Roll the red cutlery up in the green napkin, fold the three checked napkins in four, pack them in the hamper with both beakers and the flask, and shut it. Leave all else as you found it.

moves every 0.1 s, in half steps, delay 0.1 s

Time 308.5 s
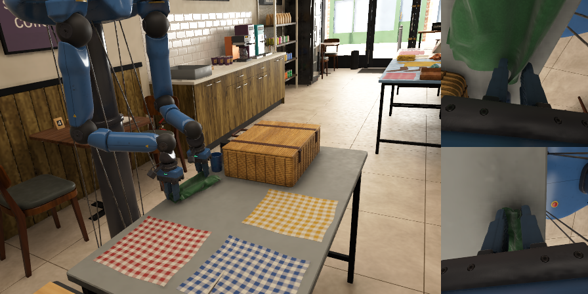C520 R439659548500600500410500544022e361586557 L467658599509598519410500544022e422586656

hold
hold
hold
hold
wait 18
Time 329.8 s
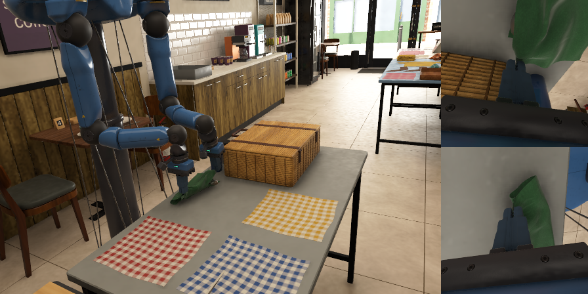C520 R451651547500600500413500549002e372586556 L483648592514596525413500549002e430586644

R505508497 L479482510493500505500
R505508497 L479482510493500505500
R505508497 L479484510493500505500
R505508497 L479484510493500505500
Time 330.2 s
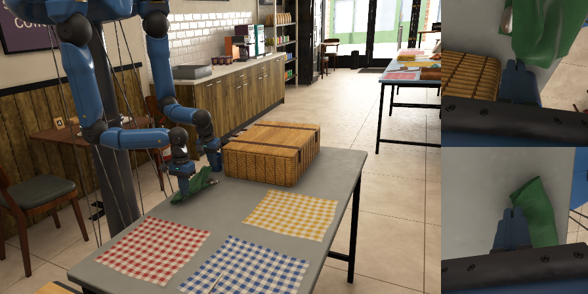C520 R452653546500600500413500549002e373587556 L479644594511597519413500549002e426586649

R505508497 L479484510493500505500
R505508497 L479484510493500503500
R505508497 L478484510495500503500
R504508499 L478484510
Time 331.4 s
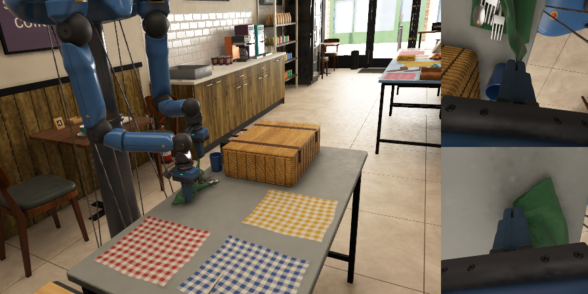C520 R455658545500600500413500549002e377586555 L466636601507599512413501549002e419586661

hold
hold
R500500500500500500532
hold
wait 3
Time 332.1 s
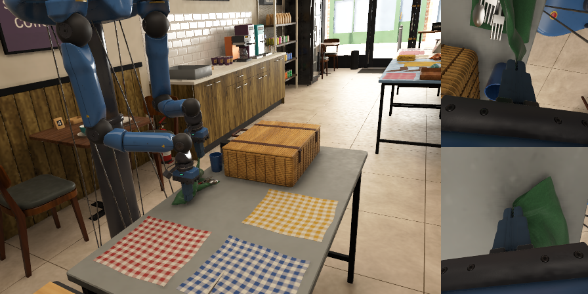C520 R455658545500600500413500549002e377586555 L466636601507599512413500549002e419586661

hold
hold
hold
R500494500
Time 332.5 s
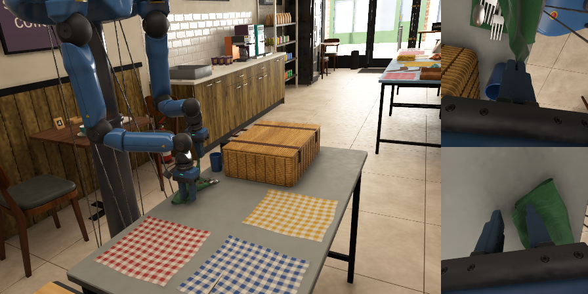C520 R455658545500600500413500549034e377586555 L466636601507599512413500549002e419586661

R498486500
R496478501500500500503
R495470503
R497466503500500500505
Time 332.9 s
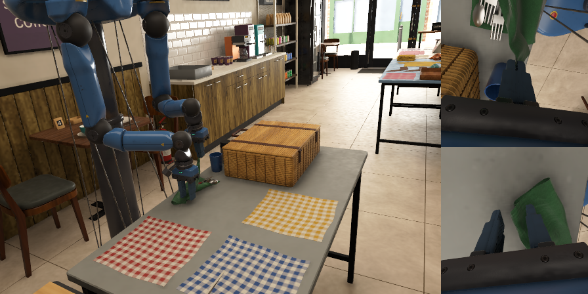C520 R455656545500600500413500549034e376586555 L466636601507599512413500549002e419586661

R498466502
R498470502
R498478502
R498486502
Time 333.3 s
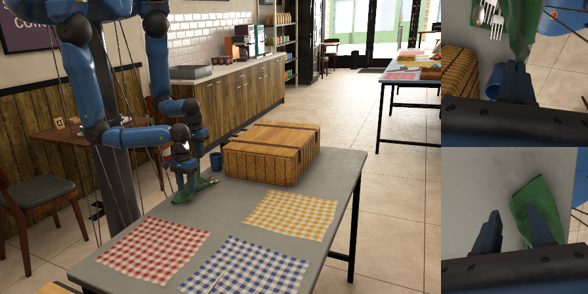C520 R454648545500600500413500549039e375586556 L466636601507599512413500549002e419586661

hold
hold
hold
R506498509505500497503 L502494498493500503500
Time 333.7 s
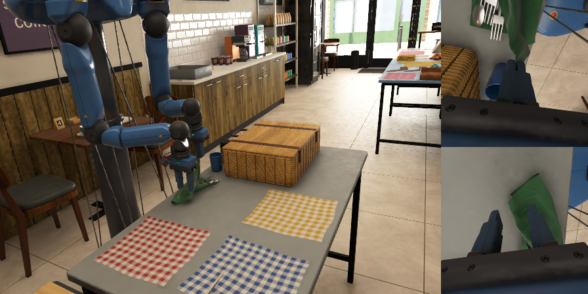C520 R454647545500600500413500549039e374587556 L466636601507599512413500549002e419586661

R510496521509500496500 L505488495489500506500
R511496527511500494500 L505484495486500509500
R512496531512500492504 L505482495483500511500
R512496531514500493500 L505482495481500510500
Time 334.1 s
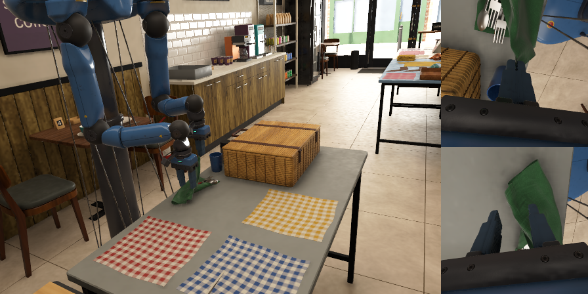C520 R456646551504600508413500549043e374587556 L467633599501600501413500549002e417586661

R512496529514502493500 L508480493482500508500
R512496529514502493500 L508480493482500508500
R510496529514500493503 L508482493482500508500
R511498527511500494500 L505484495486500509500
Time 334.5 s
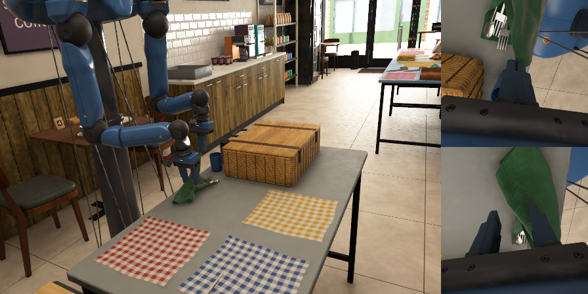C520 R459645557509598517413499549046e374587556 L468629598495599489413501549002e416585660

R508498522509500494500 L503486497488500508500
R505498513 L502492498
hold
hold
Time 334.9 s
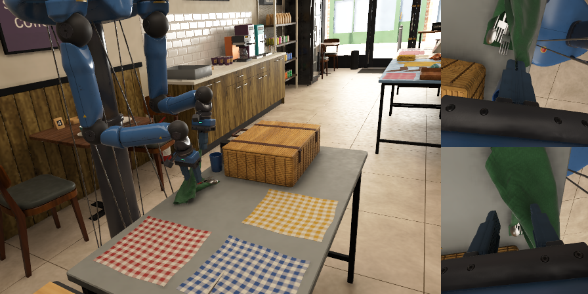C520 R460645561513597522413500549046e373587556 L469627597491598482412501548002e415585659

hold
R499500494498490502500
R500502490494480501497
R501504488492474500500
R501504488489470502500
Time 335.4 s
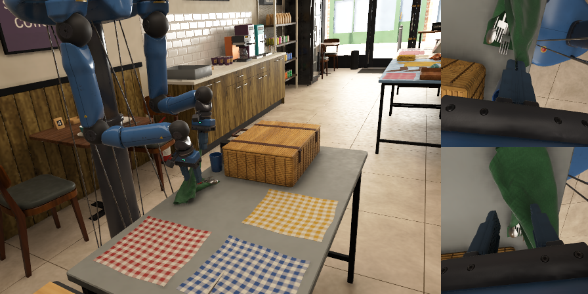C520 R460645559510597521408501540046e375586556 L469627598491598482412501548002e415585659

R501504486489468502500
R501504484489468502500
R501504484487468501500
R501504486488468499497
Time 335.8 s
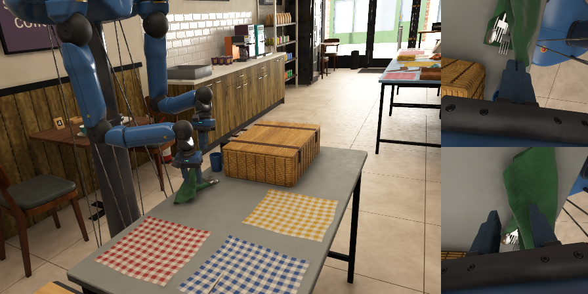C520 R460646556505599515402502520043e378586555 L469627598491598482412501548002e415585659

R503504486490468500500
R503504486491468502500
R501504486491468502500
R501504488492468500500
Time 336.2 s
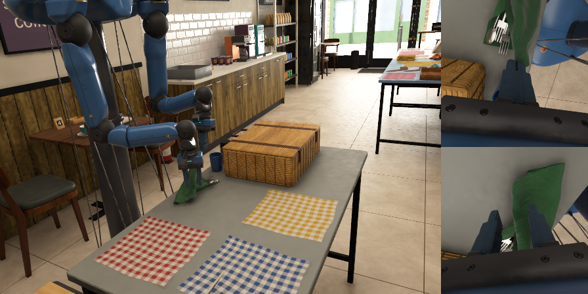C520 R461647553501600508400502494040e380586555 L469627598491598482412501548002e415585659

R502504490492468498500
R504504491494468499497
R502504492496466501500
R501506494496466501500
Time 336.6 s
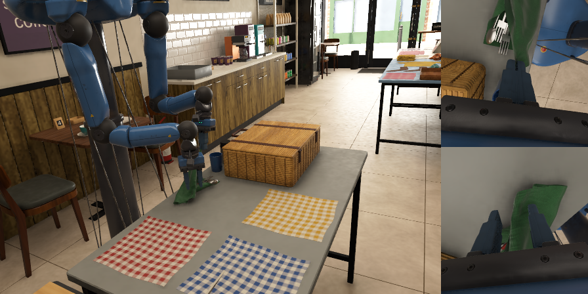C520 R461648551500600503405501470040e382586555 L469627598491598482412501548002e415585659

R503506495496466499500
R503506497498466500500
R502506498500468500500
R502506498500468500500
